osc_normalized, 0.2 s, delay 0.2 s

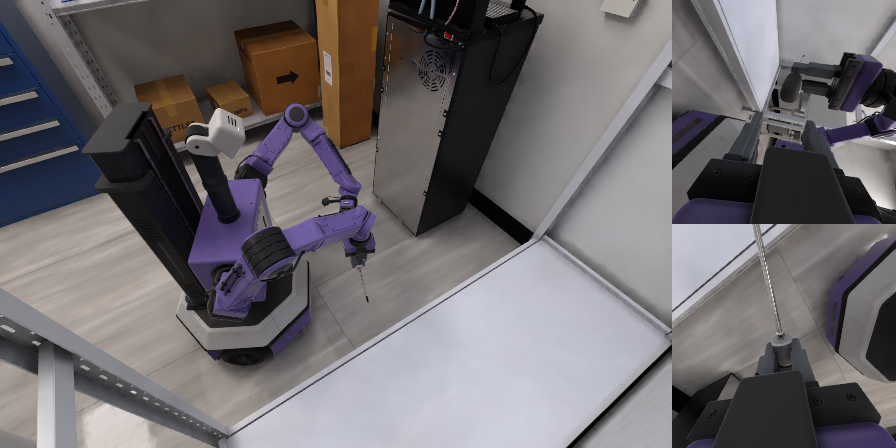R 439 -68 407, 0 0 -100, -99 -11 0, 22. L 405 50 408, -16 -97 -18, -9 -17 98, 58. Base. Camera 354 -671 1312, 2 65 -76, 100 -6 -3

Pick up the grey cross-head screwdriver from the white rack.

[0.001, 0.041, 0.020, -0.003, 0.000, -0.019, 0.72, 0.032, 0.049, 0.014, -0.044, 0.005, 0.046, -0.24, 0.000, 0.000, 0.000]
